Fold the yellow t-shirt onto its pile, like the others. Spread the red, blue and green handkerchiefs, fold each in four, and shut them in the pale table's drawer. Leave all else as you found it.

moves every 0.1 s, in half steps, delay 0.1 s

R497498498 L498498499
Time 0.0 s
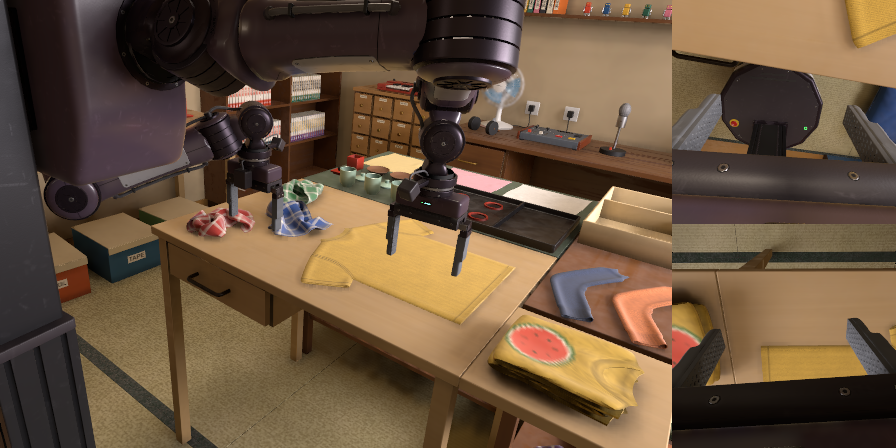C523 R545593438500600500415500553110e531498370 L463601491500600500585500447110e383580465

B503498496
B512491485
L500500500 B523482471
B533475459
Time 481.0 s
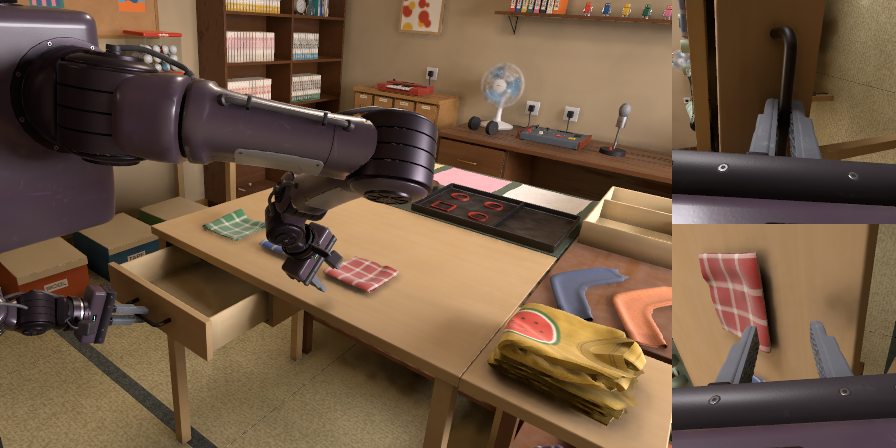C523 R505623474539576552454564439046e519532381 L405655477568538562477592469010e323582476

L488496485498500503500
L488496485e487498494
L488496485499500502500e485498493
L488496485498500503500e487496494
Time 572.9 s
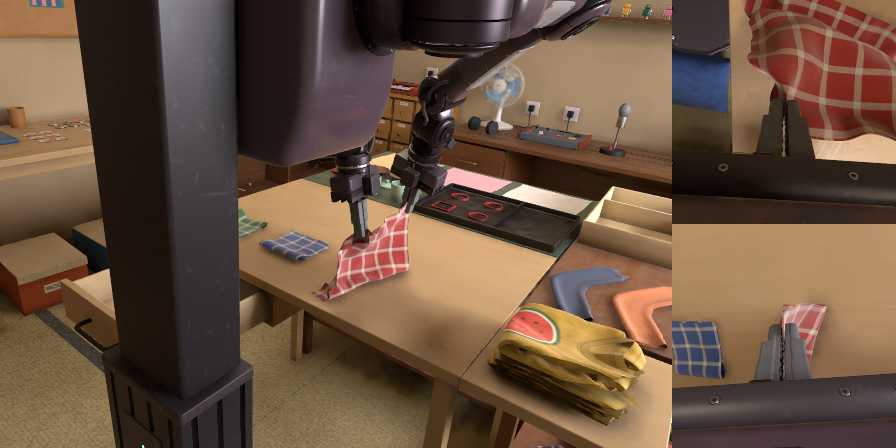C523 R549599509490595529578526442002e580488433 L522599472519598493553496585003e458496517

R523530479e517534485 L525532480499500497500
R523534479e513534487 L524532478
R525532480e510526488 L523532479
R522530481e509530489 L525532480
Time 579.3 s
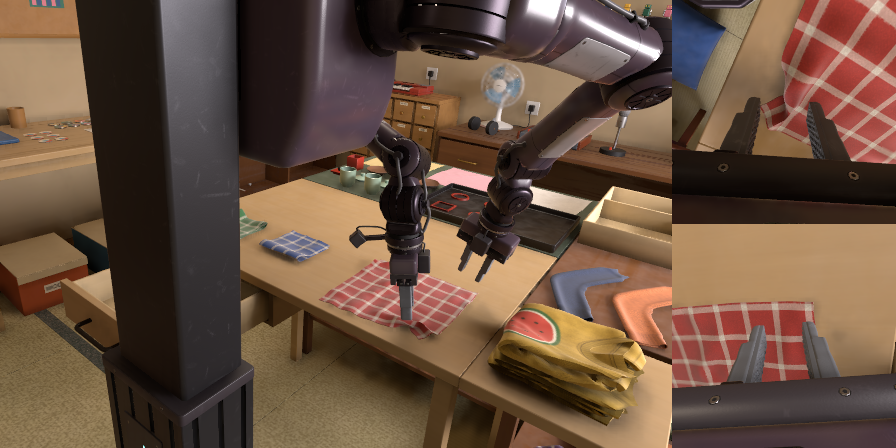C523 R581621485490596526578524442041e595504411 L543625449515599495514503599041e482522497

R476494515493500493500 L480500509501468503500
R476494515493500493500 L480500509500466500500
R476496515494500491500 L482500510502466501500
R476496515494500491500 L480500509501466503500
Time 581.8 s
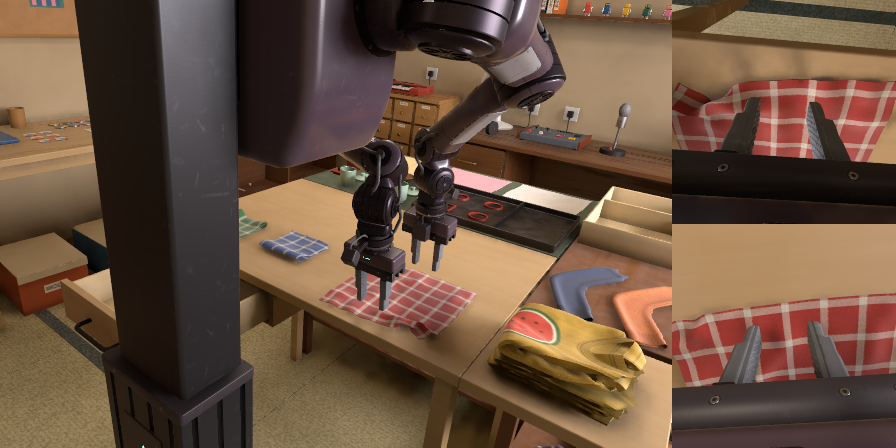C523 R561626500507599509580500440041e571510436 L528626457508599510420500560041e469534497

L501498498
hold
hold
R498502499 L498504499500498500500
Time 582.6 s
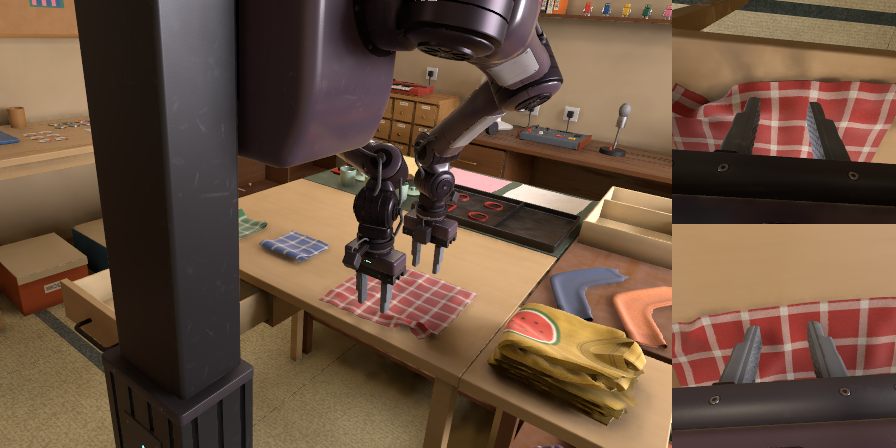C523 R561629500507599509580500441041e569513437 L528629457507599510420500559041e470535496

R499514502 L503516499500498500500
R497514501 L504514498
R498510499 L503512499
R501504498
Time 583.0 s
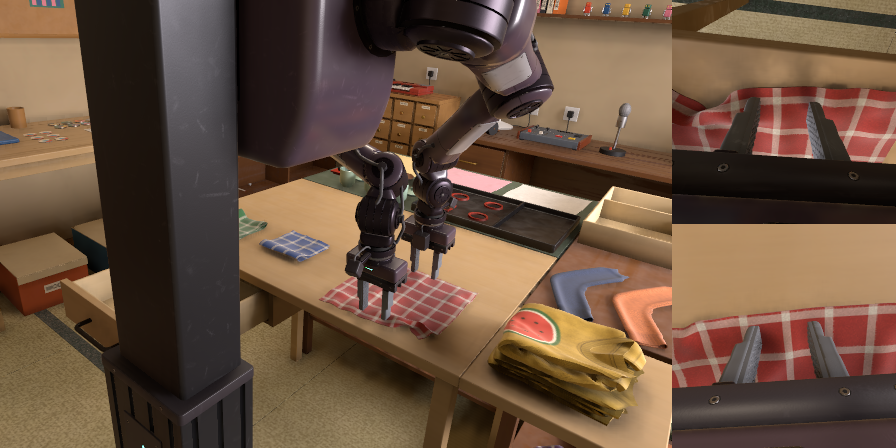C523 R561632501507599510581500441041e567515437 L529632457507599510419500558041e470536495

R499500497500498500500
hold
hold
R497500498 L498500499
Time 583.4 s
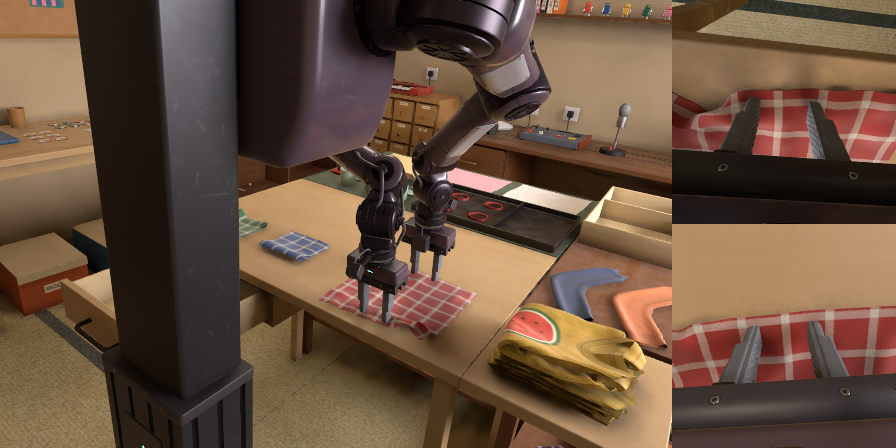C523 R561633501507599510582500442041e567515437 L529633457507599510419500558041e470536495

R497504498 L498502499
R499508497
R499508497 L498500499
R499508497 L498502499
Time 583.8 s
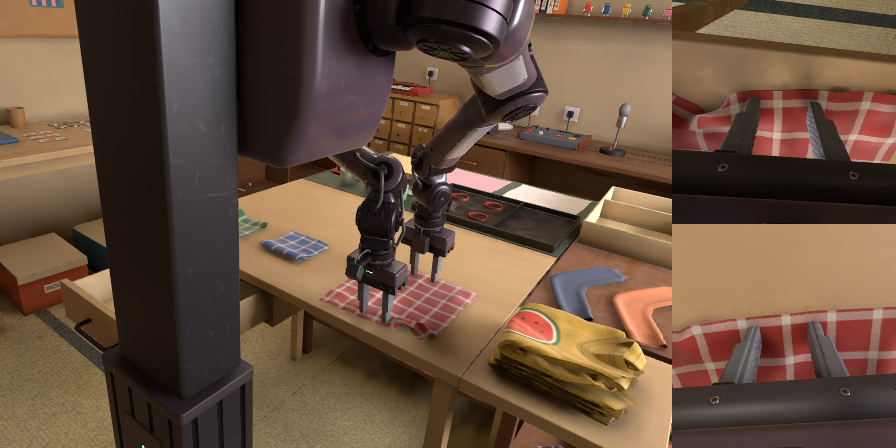C523 R561634501507599510582500442041e566516437 L529633457507599510419500558041e470536495

R499510497
R499508497
L500502500
R499506497500500500495 L500502500500498500495
R498506496 L499502497
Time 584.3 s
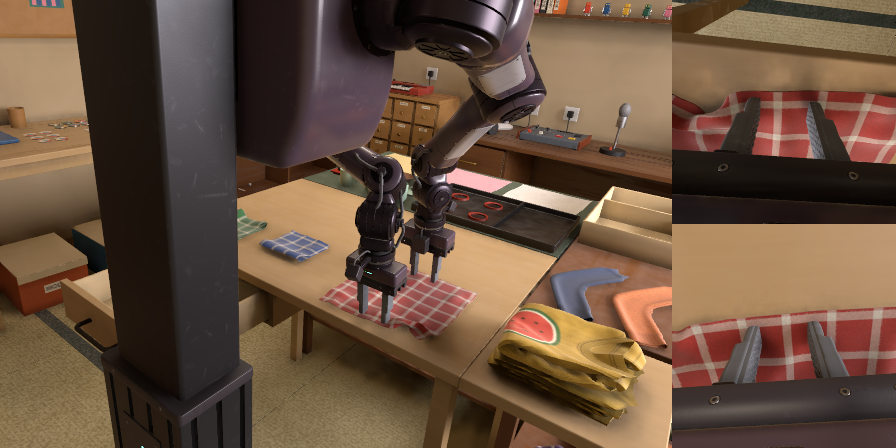C523 R561634501507599510582500442041e566516437 L529634457507599510419500558041e470536494

R499506494500502500490 L498502496500500500490
R497506493500502500490 L498504496500500500490
R497506493500500500490 L498504496500500500490
R497506493500500500497 L495502497502500501496
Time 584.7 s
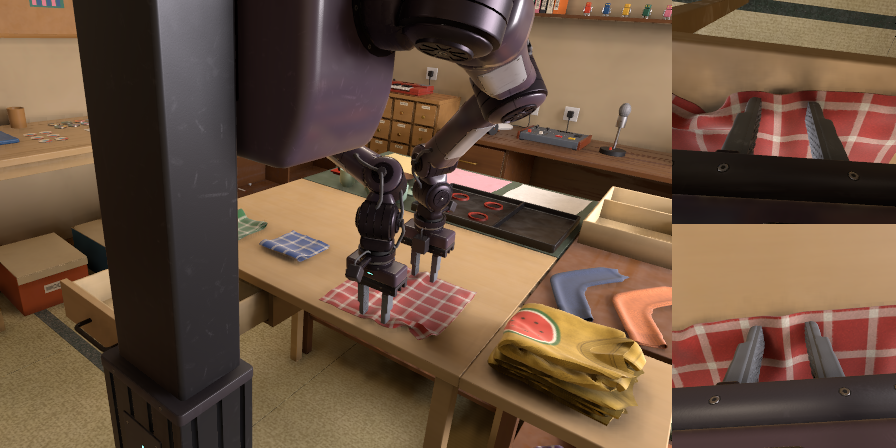C523 R561634501507599510581500442032e566516437 L529634457507599510418500558032e470537494

R495506492500500500492 L495502497502500501492
L496504495
R495508492500500500490 L496504495500500500490
R494508491 L493504496
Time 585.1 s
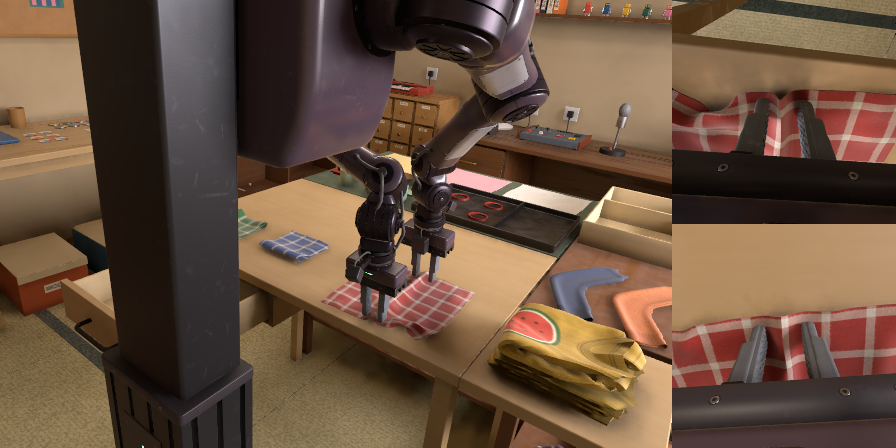C523 R561634500507599510581500442025e567516437 L529634456507599510418500558022e470537494

R495508492500500500495 L495504497500502500495
R495508492 L495504497
R497508491498500499495 L495504497499500502496
hold
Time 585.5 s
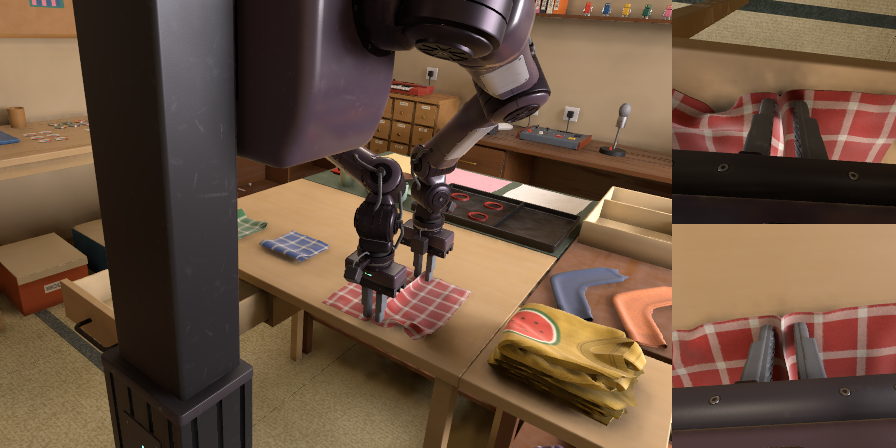C523 R560634500507599510581500441013e567516437 L529634456507599510419500558014e470537494

R497508491499498502494 L495504497500500500493
R495508490499498502494 L495504497500500500493
hold
hold
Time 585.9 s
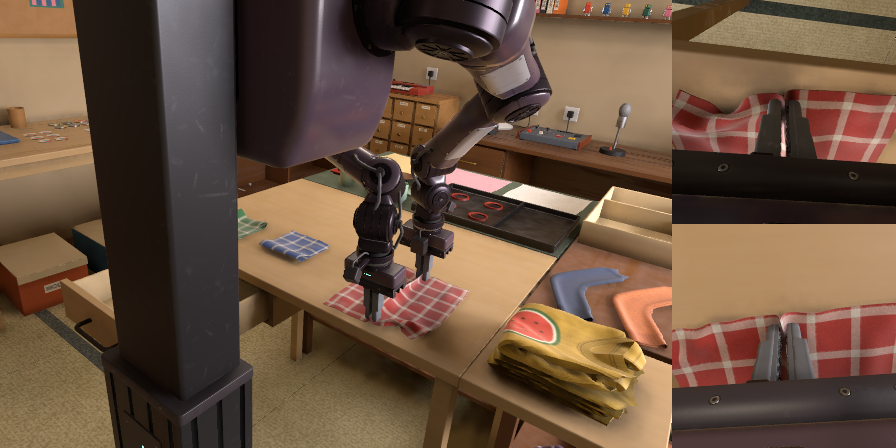C523 R560634499507599510581500442005e568516437 L528634455507599510418500558005e470537494

hold
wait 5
R495496492499502502500 L496490499
R495480492e514500490 L496476499501502503500
R499470497502502501495 L497468501500502500495
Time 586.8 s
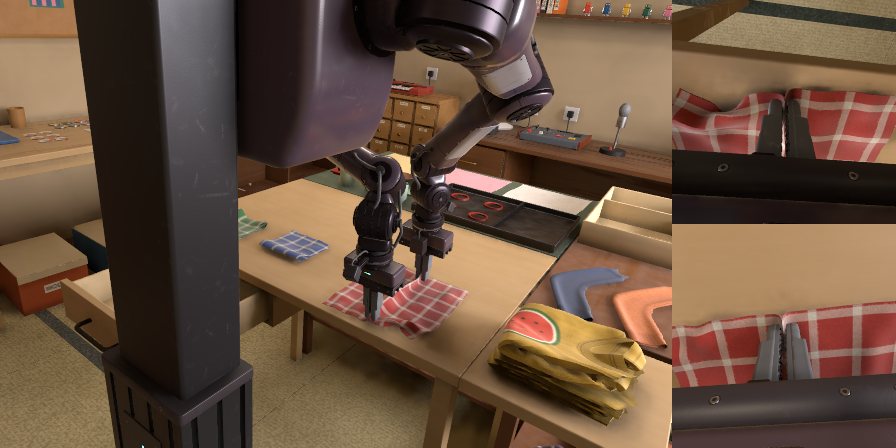C523 R559632499507599510581500441004e569516436 L528631455506599510419500558003e470536495

R497470498503502502500 L498470499500502500500
R497472498502502504500 L496474499499502502500
R498472499501502503500 L498472499499502502500
R497470501 L497470501499502502500
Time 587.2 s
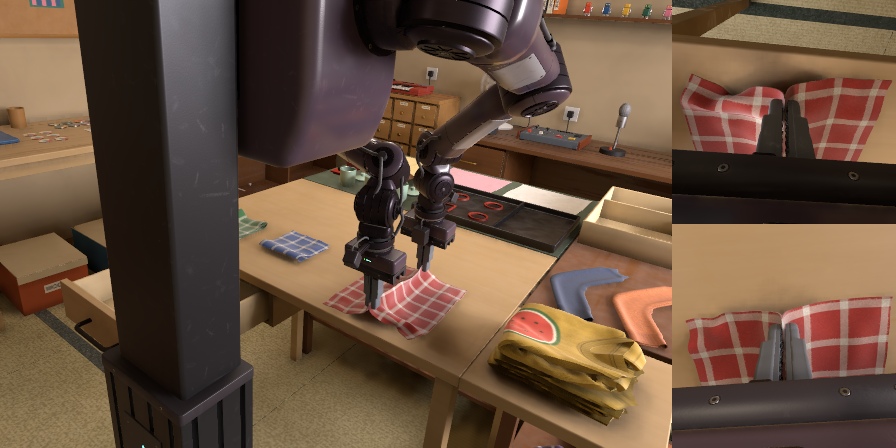C523 R559626499505599511580503440003e574512434 L528625456506599509420500560003e470534496

R493466503503500502500 L494468501
R494464501 L493466503498500503500e507476514
R494466501503500502500 L495466504496500502500e514464519
R496466502 L494466501496500502500e514462519
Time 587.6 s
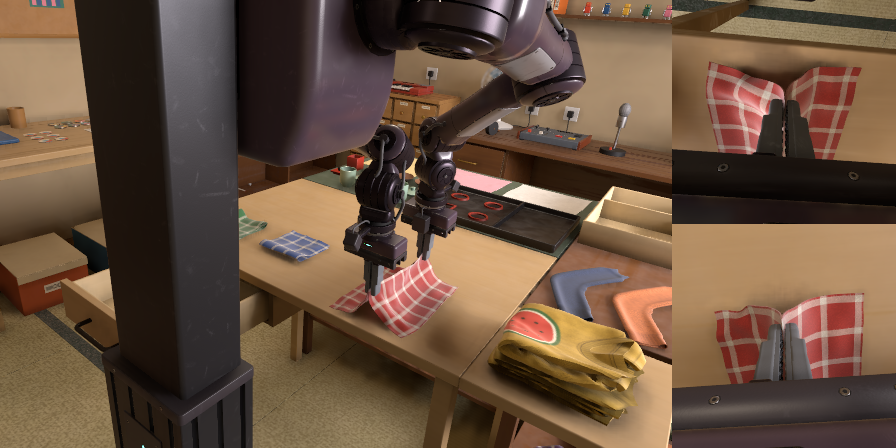C523 R558619500503599514580505440003e578508432 L527618456505600507420500560003e471529500

R494466501503500502500 L494466501e515460517
R493464503503500502500 L493466503498500503500e515458517
R493466503502500504500 L491466503498500503500e512456518
R487470506504500505500 L487470506e507456519
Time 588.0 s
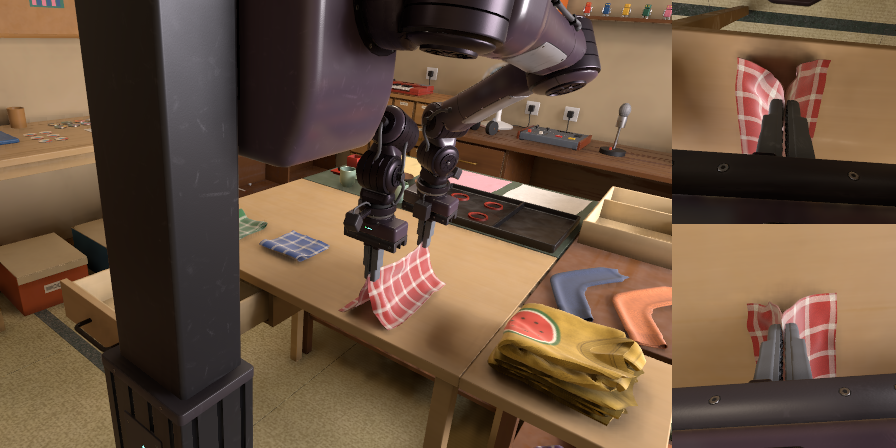C523 R557611501501599516580508440003e581504431 L526610457503600505420499560003e474520503

R481476511504500505500 L481476511499500502500e500458519
R477478514504500505500 L477478514e494458520
R477476516506500506500 L476478515499500502500e495454518
R479478515506500506500 L477478514e496454517
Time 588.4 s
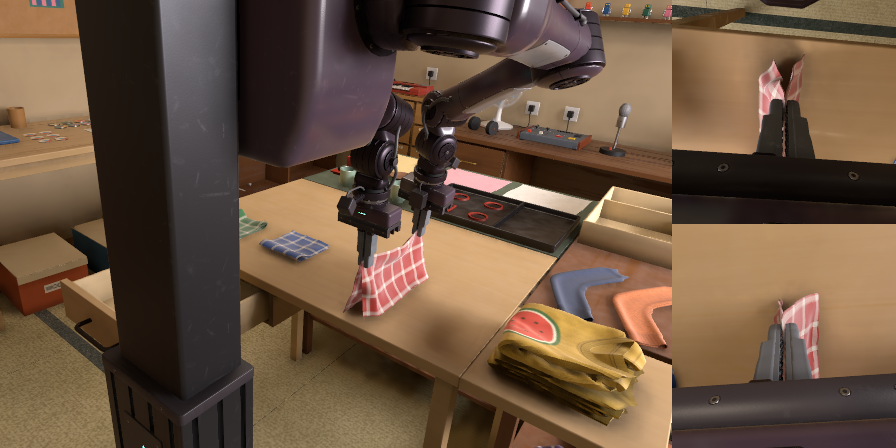C523 R553606504497598519579514441003e581502431 L521605460502600504420499560003e474510508

R480478513505500508500 L480476513501500503500e494456517
R478476512505500508500 L479476515e489466514
R477478514506500506500 L477478514e487466513
R473488516507500507500 L471488515499500502500e487462513
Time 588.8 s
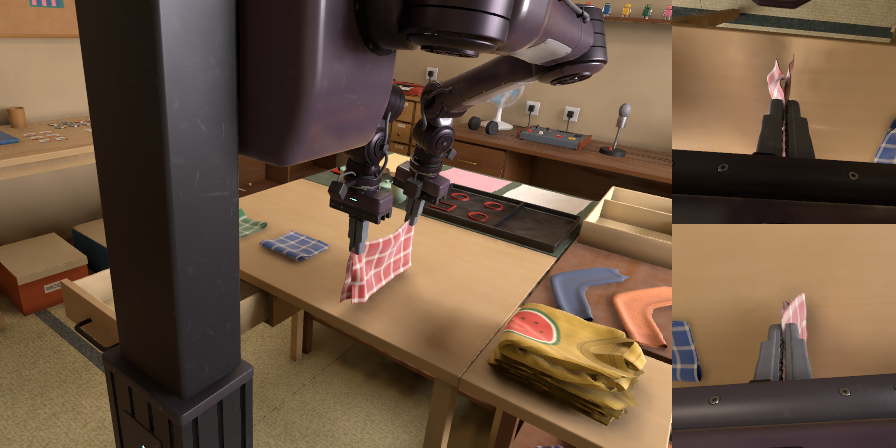C523 R549602507492597522579520441003e582501431 L516601464501600505420498560003e472502511

R468494520506500509500 L468494520501500503500
R467498521506500509500 L467498521501500503500
R467498521508500510500 L467498521501500503500
R468498520508500510500 L465498520501500503500
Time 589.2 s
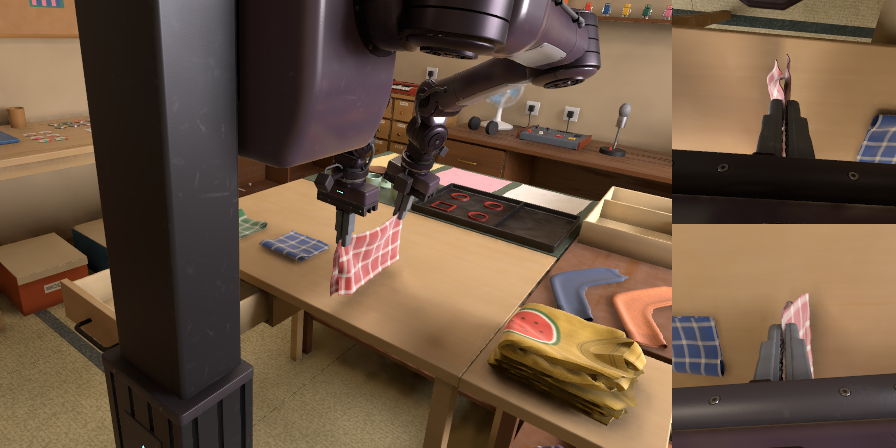C523 R541601512486595527577528443003e580503431 L509600469499600505420496560003e466498514

R469496518508500510500 L466498519501500503500
R468496520508500510500 L468498520501500503500
R469498518507500507500 L468498520501500503500
R470500516506500506500 L469500518501500503500
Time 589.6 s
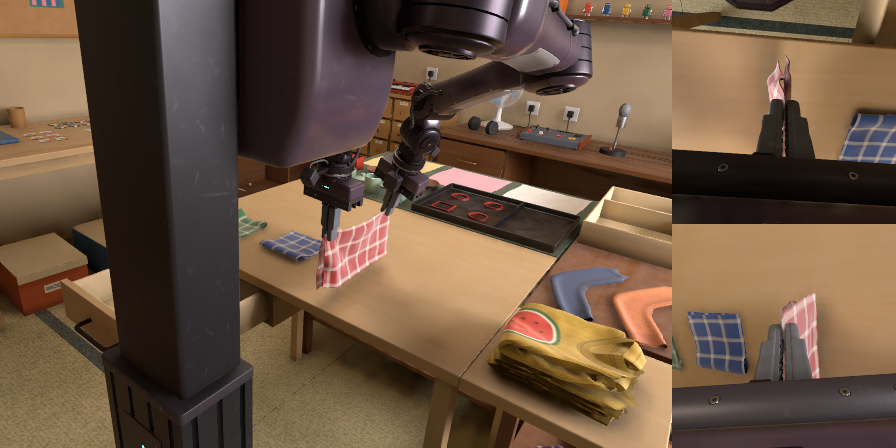C523 R535601517479592532575536444003e578505432 L502600473497600505420495560003e459497516

R473502516505500508500 L473500516502500504500
R473500516505500508500 L476502515
R474500514506500506500 L474502514501500503500
R477502514506500506500 L474502514501500503500
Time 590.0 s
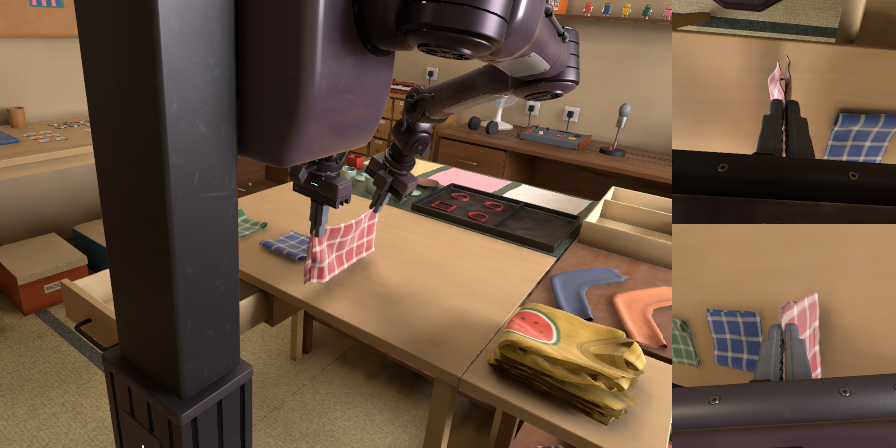C523 R529601521475590535573542446003e576508434 L496600477495600506420492560003e453496518

R474502514505500508500 L474502514501500503500
R474500514503500507500 L474502514502500504500
R475502512504500505500 L474502514
R475502512506500506500 L476500515501500503500
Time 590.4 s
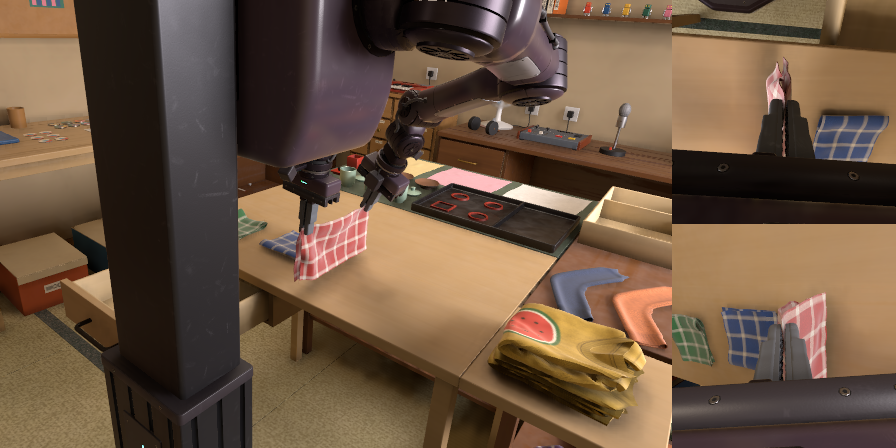C523 R523602525470588538571547447003e572510436 L490601481493600506420490560003e448495518

R477500514503500507500 L477500514501500503500
R486498507502500504500 L487500506
L496500499
hold
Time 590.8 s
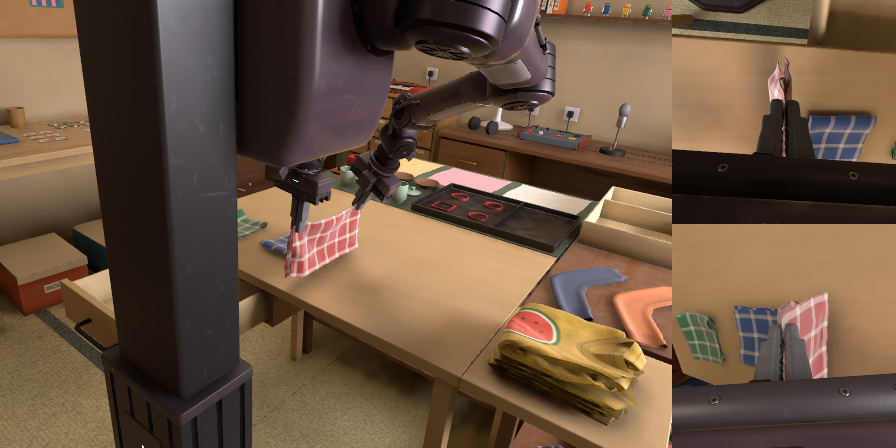C523 R519602527468586539569550448003e570512436 L487601484492599507420489560003e444495519

hold
hold
hold
hold
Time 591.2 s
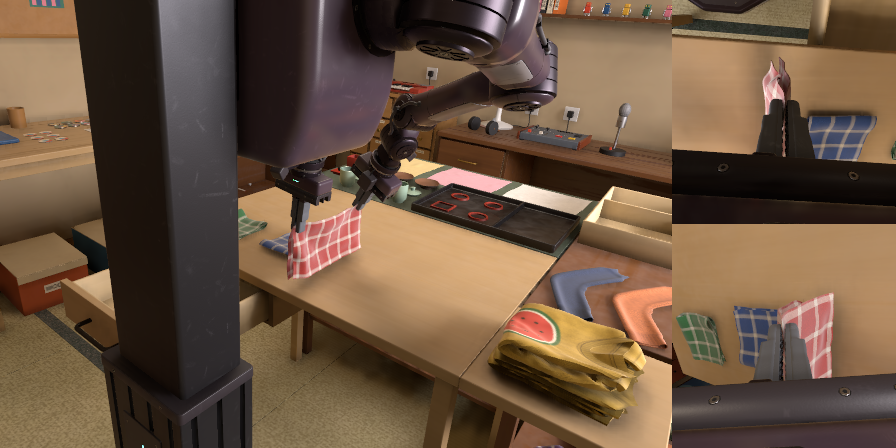C523 R520602527468586539569550448003e571512436 L487601483491599507420489560003e444495519

hold
hold
hold
hold
